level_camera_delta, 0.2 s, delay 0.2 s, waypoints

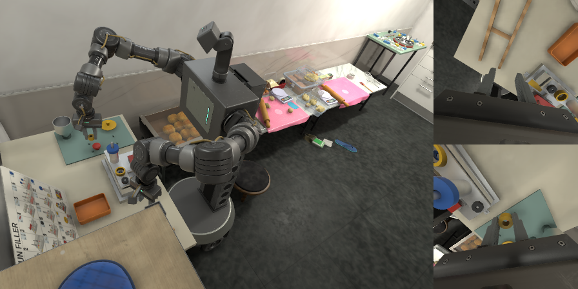R -422 926 865, -1 100 0, -97 -1 -23, 27. L -117 916 549, 0 100 0, -85 0 53, 41. Base. Camera 1118, 12 71 70, 99 -17 0

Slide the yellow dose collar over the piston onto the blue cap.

R577451463500499499474 L500500500500500500500 B500500500
